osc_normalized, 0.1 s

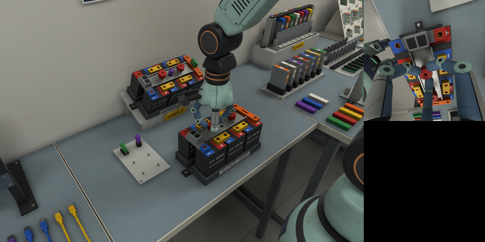R 342 12 126, -1 0 -100, 67 -74 -1, 21, tips 0 -16 132, 21 0 132, -8 16 132. Base. Camera -11 444 584, 59 -52 -62, -67 -74 -1

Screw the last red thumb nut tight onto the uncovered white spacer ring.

[0.005, 0.004, 0.006, 0.000, 0.000, 0.099, 0.91, 0.000, -0.069, 0.044, 0.144, 0.006, 0.088, -0.069, 0.112, 0.088, 0.000, 0.000, 0.000]
